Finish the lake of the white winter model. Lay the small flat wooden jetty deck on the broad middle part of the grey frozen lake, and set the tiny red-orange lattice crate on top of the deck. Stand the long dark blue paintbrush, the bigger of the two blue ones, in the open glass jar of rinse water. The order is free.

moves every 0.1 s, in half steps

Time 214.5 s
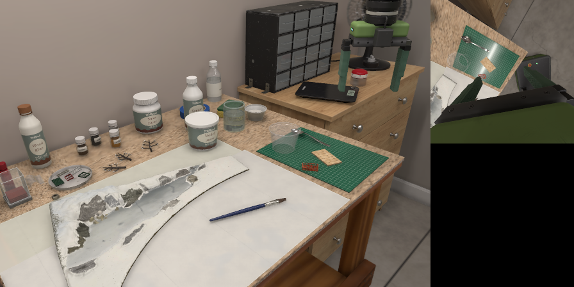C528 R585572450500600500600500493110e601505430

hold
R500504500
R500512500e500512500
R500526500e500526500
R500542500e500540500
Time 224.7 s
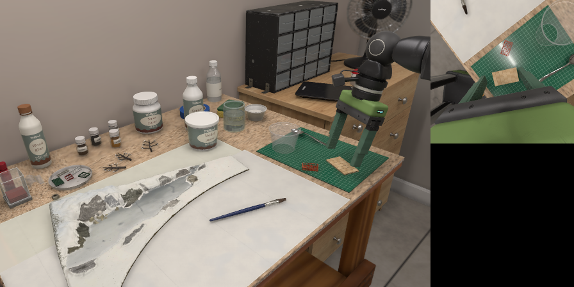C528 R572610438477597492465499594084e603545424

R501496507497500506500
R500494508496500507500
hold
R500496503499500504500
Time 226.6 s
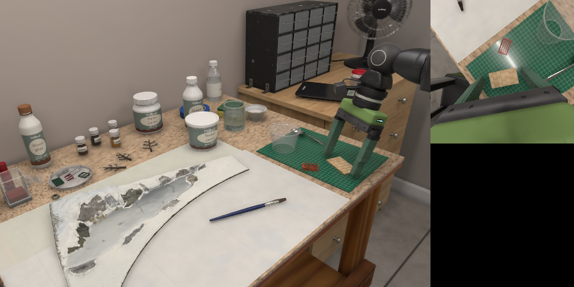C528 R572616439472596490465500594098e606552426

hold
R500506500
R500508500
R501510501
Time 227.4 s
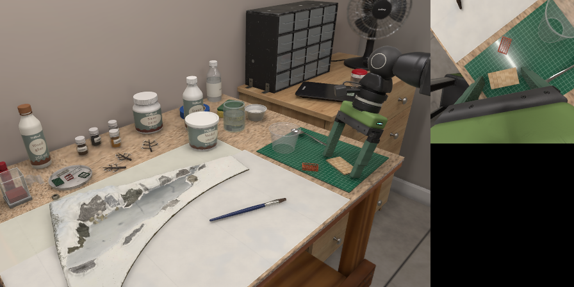C528 R572618439472595490465500594098e606554427

R497504503500500500500
hold
hold
hold
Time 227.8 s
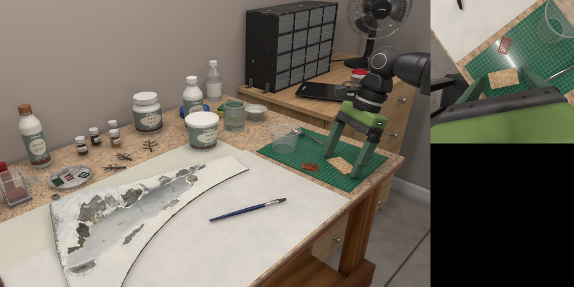C528 R572618439471595490465500594098e606555427

R497502503500500500500
R497500503499500501471
hold
R497500503499500501500
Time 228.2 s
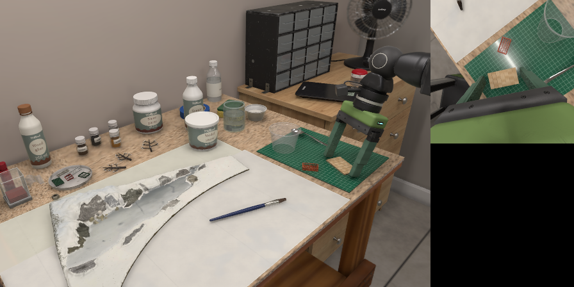C528 R572618439470595489466500594085e607554427

hold
hold
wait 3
R496496501
R496482501e499482501
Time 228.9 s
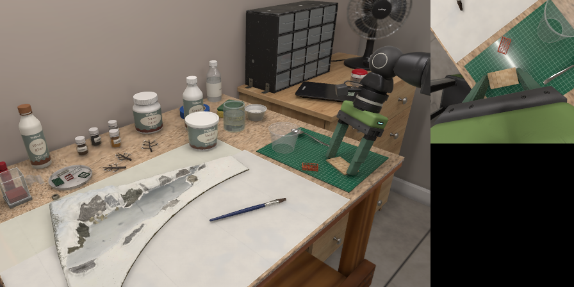C528 R572618440470595489466500594074e607554427

R499464501e500464500
R501452499e501452499
R501452499e501452499
R500466500e501466499
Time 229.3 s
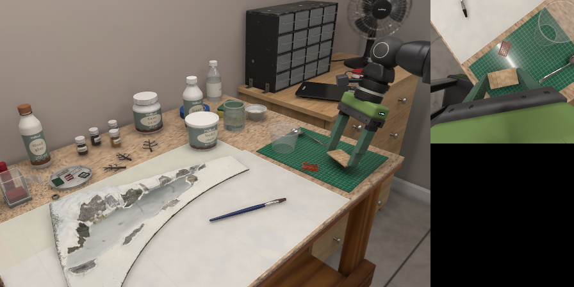C528 R572612440470595489466500594074e607548427

hold
hold
hold
R479500493500506500500
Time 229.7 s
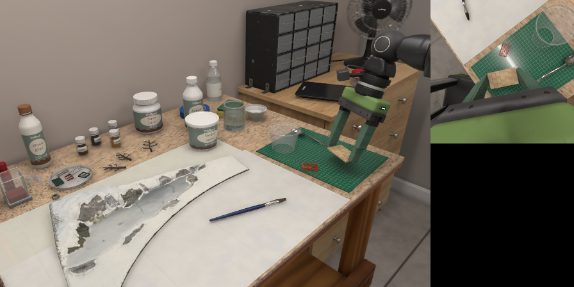C528 R572609440470595489465500594074e607545427

R455500486500512500500
R419500474500522500500
R396500466500528500500
R379498460501534501500
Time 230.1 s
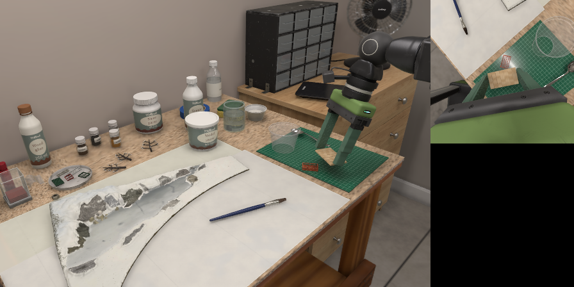C528 R563609437470595491474500596074e597545423

R374498458501536501500
R372498456500536503500
R372498456499536501500
R371498458499534501500
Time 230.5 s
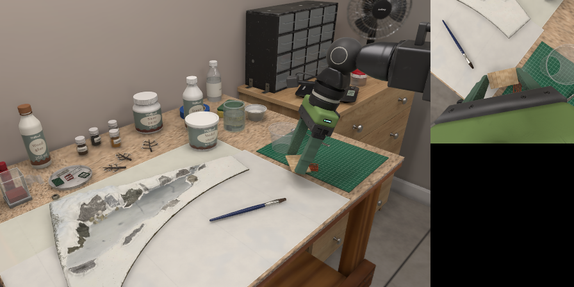C528 R538609428469595499497500600074e579545413

R371498458501534501500
R372498456501536501500
R372498456500536503500
R374498458499536501500
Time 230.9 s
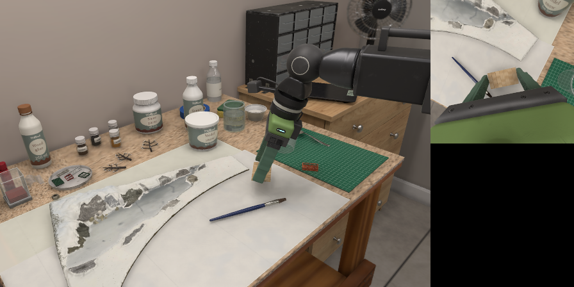C528 R516609420469595507519499598074e558545404

R374498458499536501500
R374498458500536500500
R372498456501536501500
R372498456501534501500
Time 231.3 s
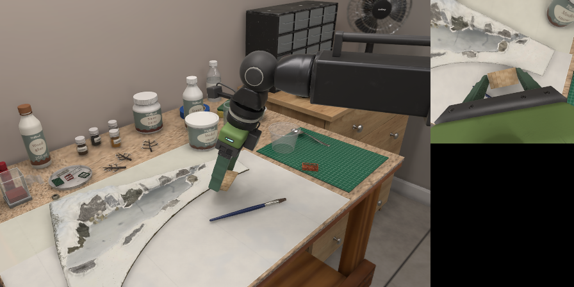C528 R494609413472595513540499592074e536545395

R374500458500534503500
R374498458499534501500
R374498458499536501500
R376498458500534503500
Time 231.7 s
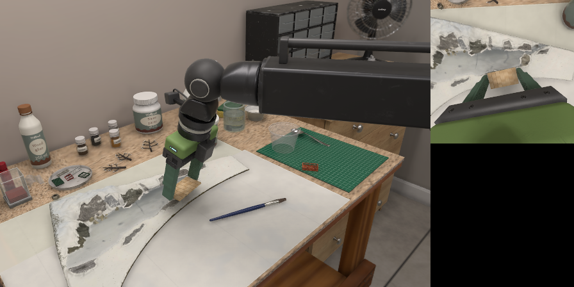C528 R472609405475595518558500581074e513545386

R385500460501532501500
R402500466501528501500
R423500473500522500500
R450498482499514501500
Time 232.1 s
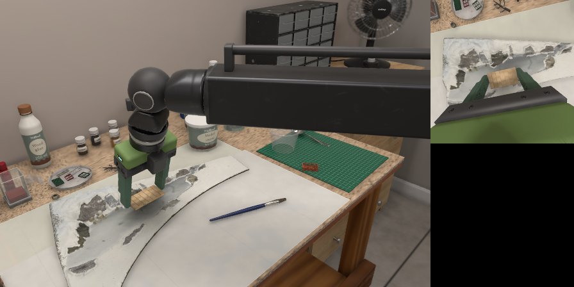C528 R454609399478595523572499570074e493545378

R473498490499508501500
hold
hold
R500500500
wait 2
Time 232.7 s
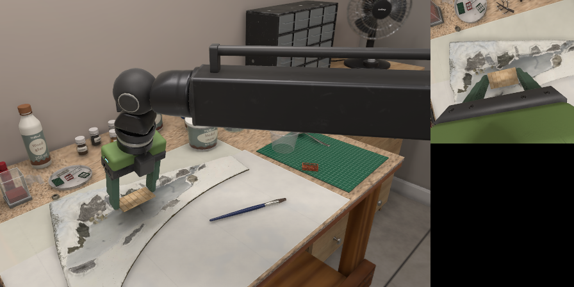C528 R450609397479595523574500567074e489545377

R500506500e499506499
R500518500e499518499
R500534500e499534499
R499544501e499544499
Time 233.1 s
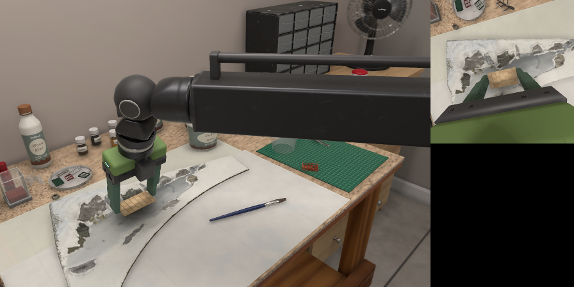C528 R450611397479595523574500567074e489548377

R499542501e500542500
R500528500e500528500
hold
hold
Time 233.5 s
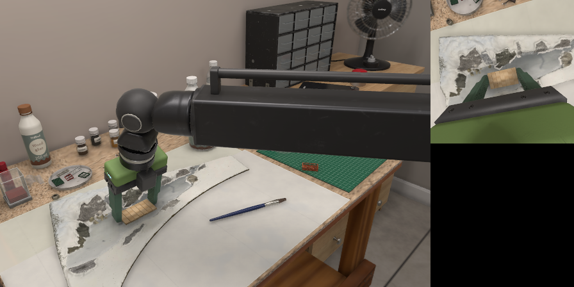C528 R450617397479595523574500567074e489553377

hold
R500500500500500500514
hold
hold
hold
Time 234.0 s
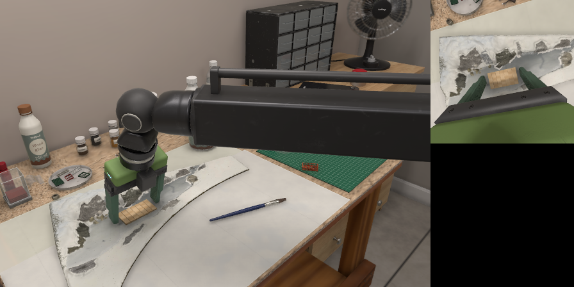C528 R450617397479595523574500567088e489553377

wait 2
R501496501
R501486501e500486500
R500470500e500470500
R499458501e499460499
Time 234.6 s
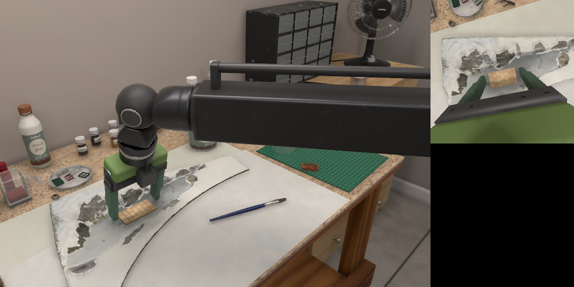C528 R450614397479595523574500567088e489551377

R500458500e499460499
R500472500e500472500
hold
hold
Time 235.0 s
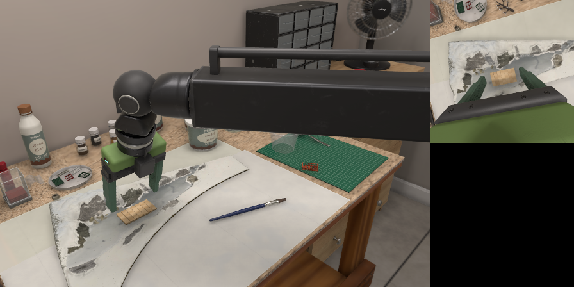C528 R450609397479595523574500567088e489546377

hold
R521500504500496500460
R545500508500492500460
R579500513500488500460
R605500516500484500472
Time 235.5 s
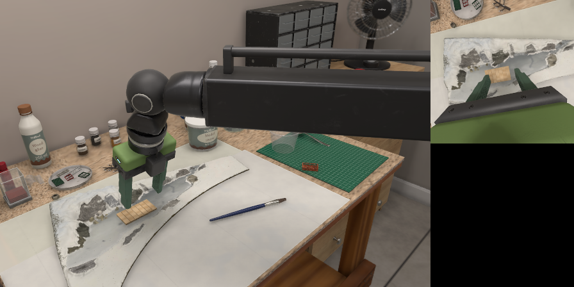C528 R456610399478595523572500570058e496546378

R619500521500480500500
R625500527500480500500
R623500528500480500500
R623500531501480499500
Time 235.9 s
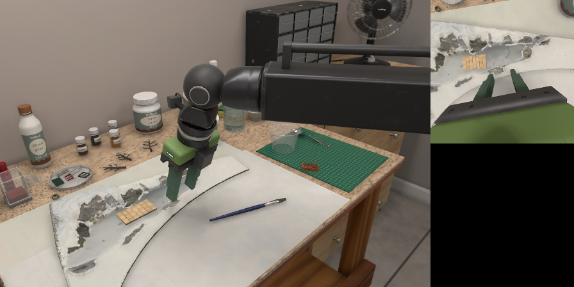C528 R477609403475595520563501578044e519546383

R622500535501480499500
R621500540501480499500
R619502541500480500500
R618502543499478499500
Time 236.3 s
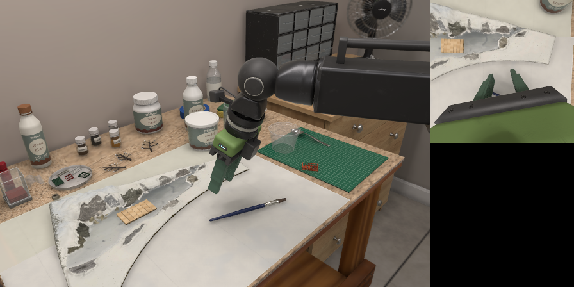C528 R499609409472594517553500585044e541546389

R616500547500480497500
R615500551500480497500
R614500555501480499500
R614502558500480500500
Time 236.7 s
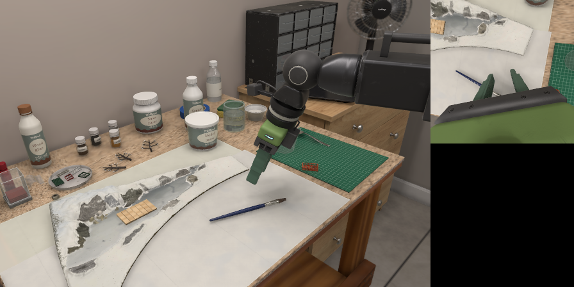C528 R519609418471595513541500591044e561546398

R611502561500480500500
R610500562500480500500
R605500564501480499500
R600500564501480499500
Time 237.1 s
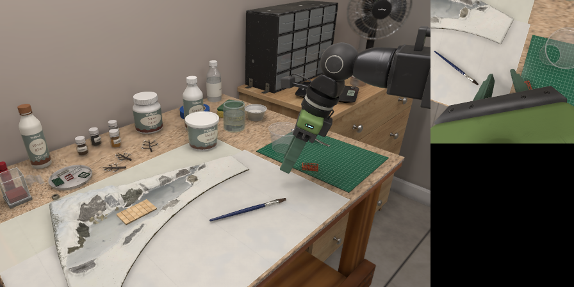C528 R536609428469594510531500595044e579546408

R584500557501484499500
R566500545500488500500
R543500531
R523500517499496499500
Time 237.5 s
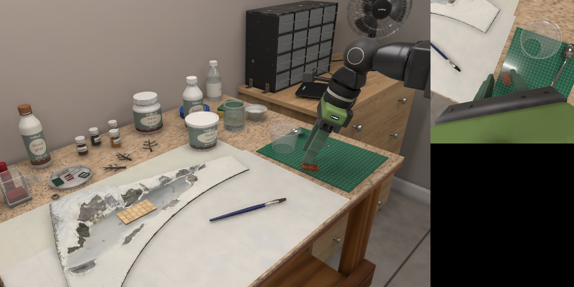C528 R550609437468594507521500598044e591546416

R510502507
hold
R501500501501500499500
hold
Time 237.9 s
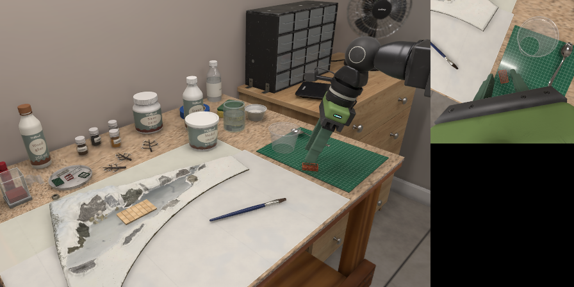C528 R552609438468595506520500598044e591546417

hold
hold
hold
R500504500
R500516500e500518500
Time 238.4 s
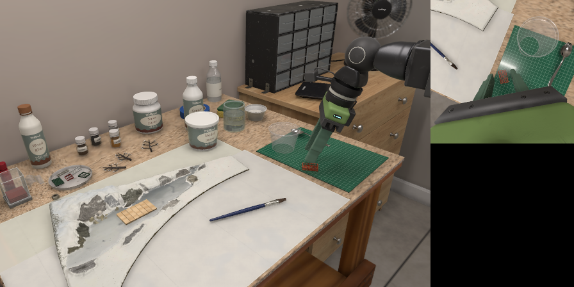C528 R552610438469595507520500598044e591546417

R500532500e500534500
R500544500e500544500
R500542500e500542500
R500526500e500526500
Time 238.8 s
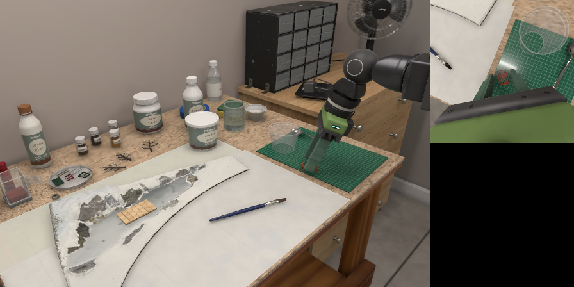C528 R552616438469595507520500598044e591552417

hold
hold
hold
R500500500500500500496
hold
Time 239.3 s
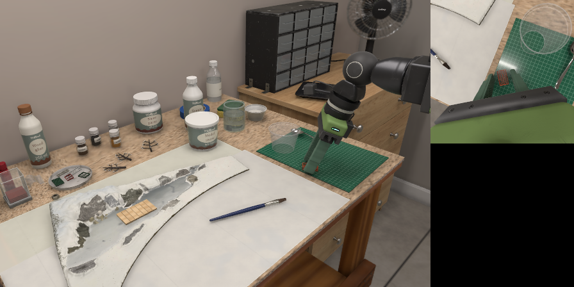C528 R552617438469595507520500598040e591554417

R500500500500500500496
hold
R500500500500500500496
hold
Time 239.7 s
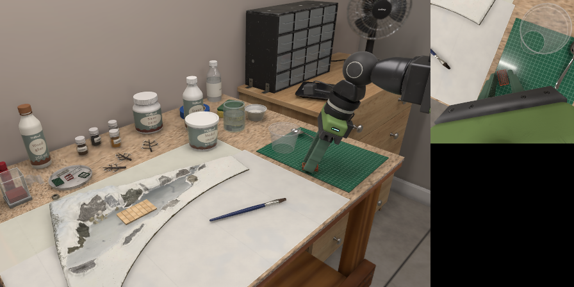C528 R552617438469595507520500598032e591554417

R500500500500500500496
hold
R501500501500500500496
hold
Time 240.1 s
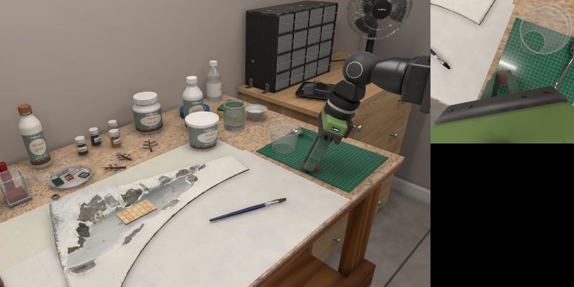C528 R552617438469595507520500598024e591554417

R500500500500500500496
hold
R499500501500500500496
hold
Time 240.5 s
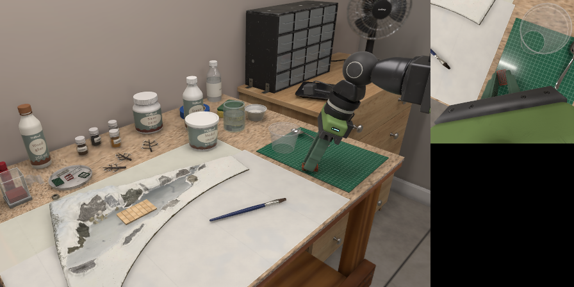C528 R552617438469595507520500598022e591554417

R500500500500500500496
R500500500500500500505
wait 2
R500496500
R500484500e503484500
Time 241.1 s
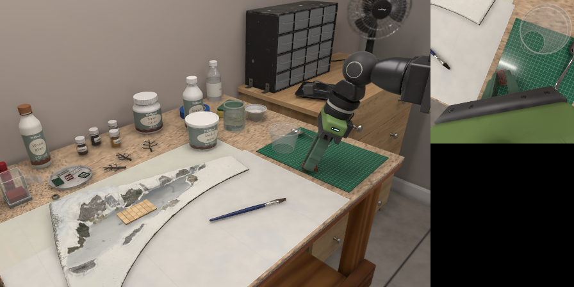C528 R552617438469595507520500598022e591554417

R500466500e503468500
R500452500e503454500
R501450501e503452500
R500462500e503462500
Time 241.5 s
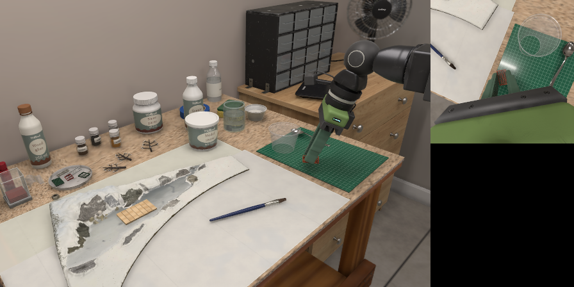C528 R552610438469595507520500598022e591547417

R500480500
hold
hold
R483500489500496500500
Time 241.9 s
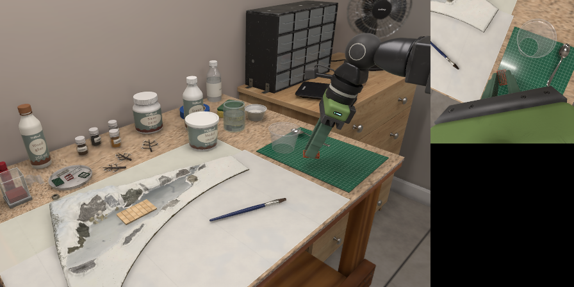C528 R552608438469595507520500598022e591544417

R463500472500490500500
R434500453500480500500
R413500440499474501500
R397498433499470501500
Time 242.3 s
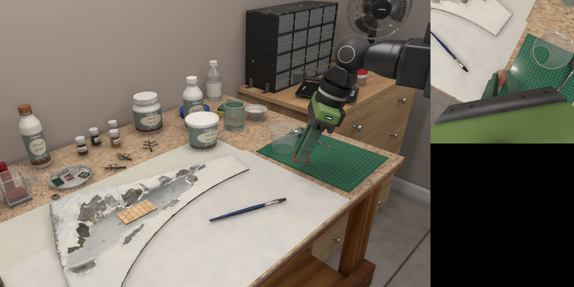C528 R542608432468595504511499599022e583544413

R392498433499470501500
R389498433500470503500
R389498436500468503500
R388498440499468501500
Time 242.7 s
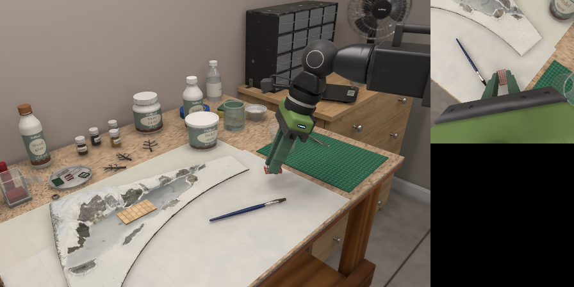C528 R523608420468595498493499600022e566544408

R385500443500468500500
R383500448500470500500
R383498450499470501500
R384498453499470501500
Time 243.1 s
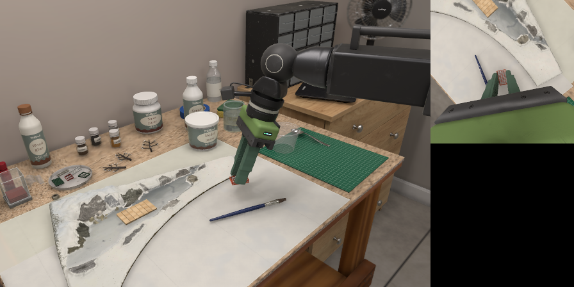C528 R503608410469595492474500597022e546544404

R382498457500468503500
R381498459500468503500
R379498463500470503500
R378500467500470500500
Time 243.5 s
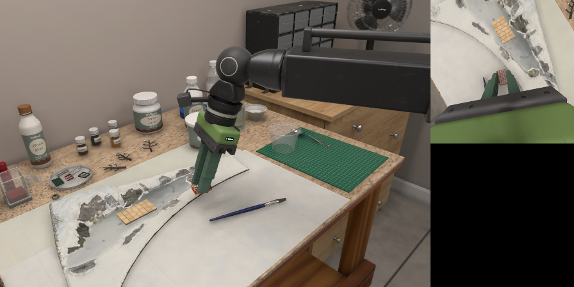C528 R485608404470595487458499591022e525544402

R378500470500470500500
R378500473500470500500
R385498477499472501500
R402498483500476503500
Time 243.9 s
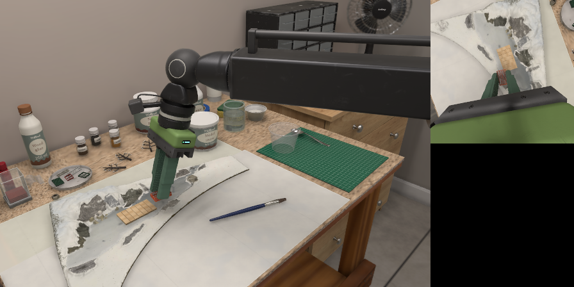C528 R461608398474595481441500581022e502544402

R422498488500482503500
R450498493500488503500
R472498497
R487500499500496500500
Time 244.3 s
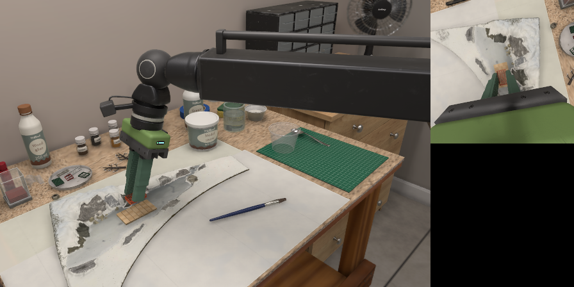C528 R451608396475595479434499575022e491544402

hold
R500500500
hold
hold
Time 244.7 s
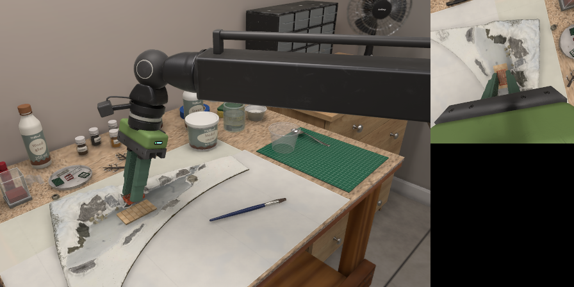C528 R450608396475595479433499574022e490544402

hold
R500500500
R500510500e500510500
R500524500e500526500
R500540500e500540500
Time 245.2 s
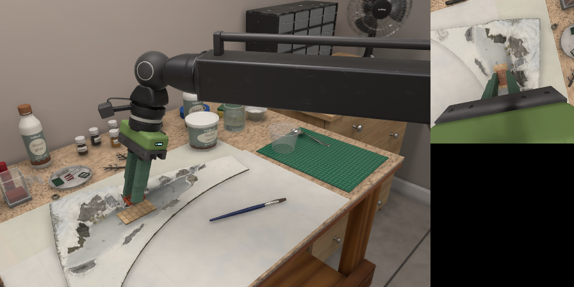C528 R450609396475595479433499574022e490546402

R500542500e500542500
R500532500e500532500
hold
hold
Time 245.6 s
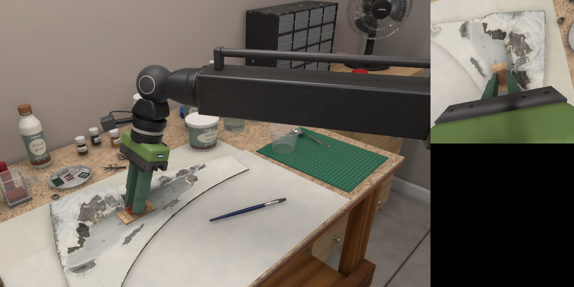C528 R450615396475595479433499574022e490552402

hold
R500500500500500500514
R500500500
hold
